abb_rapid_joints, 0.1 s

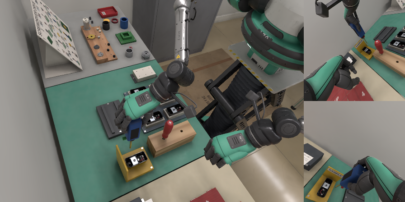R joints 102 2 -115 69 60 -59 86, 634 65 1030, 14 -2 -99, 99 -5 14, 36, tips 15 20 124, 21 71 125, 3 71 125, -13 68 122, -28 67 109. L joints 87 81 -97 130 56 -52 45, 442 239 1010, 0 1 -100, -96 26 0, 4, tips 15 -33 124, 16 -60 125, 7 -44 74, -10 -40 66, -22 -39 60. Torso joints 347. Base. Camera 775 337 1584, -35 -49 -80, -89 45 11
T_ROB_R: MoveAbsJ [102.3,2.0,-115.1,68.9,60.1,-59.1,85.9], vmax, fine, tool0;
T_ROB_R: g_MoveTo 35.9;
T_ROB_R: Set_thumb [15.1,19.8,124.3];
T_ROB_R: Set_index [20.8,70.6,125.3];
T_ROB_R: Set_middle [3.3,70.9,125.1];
T_ROB_R: Set_ring [-13.0,67.7,121.8];
T_ROB_R: Set_little [-27.6,67.2,109.3];
T_ROB_L: MoveAbsJ [87.2,81.2,-96.7,129.8,55.7,-52.1,44.5], vmax, fine, tool0;
T_ROB_L: g_MoveTo 4.0;
T_ROB_L: Set_thumb [15.0,-33.1,124.4];
T_ROB_L: Set_index [15.6,-60.2,125.1];
T_ROB_L: Set_middle [6.5,-44.0,74.3];
T_ROB_L: Set_ring [-9.6,-40.2,65.9];
T_ROB_L: Set_little [-21.6,-39.2,59.5];
Set_torso [346.7];
Set_base [0.0,0.0,0.0];

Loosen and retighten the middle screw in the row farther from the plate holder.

T_ROB_R: MoveAbsJ [101.9,2.4,-115.2,69.3,59.5,-58.2,85.5], vmax, fine, tool0;
T_ROB_R: g_MoveTo 20.4;
T_ROB_R: Set_thumb [18.2,62.8,107.2];
T_ROB_R: Set_index [20.6,47.1,118.2];
T_ROB_R: Set_middle [3.9,58.7,120.9];
T_ROB_R: Set_ring [-12.5,61.4,119.6];
T_ROB_R: Set_little [-27.5,67.1,109.3];
T_ROB_L: MoveAbsJ [87.2,81.2,-96.7,129.8,55.7,-52.2,44.6], vmax, fine, tool0;
T_ROB_L: Set_thumb [15.0,-33.2,124.4];
T_ROB_L: Set_index [14.8,-60.4,125.7];
T_ROB_L: Set_ring [-9.7,-40.4,65.9];
T_ROB_L: Set_little [-21.5,-39.4,59.5];
Set_base [-0.1,-0.1,0.0];
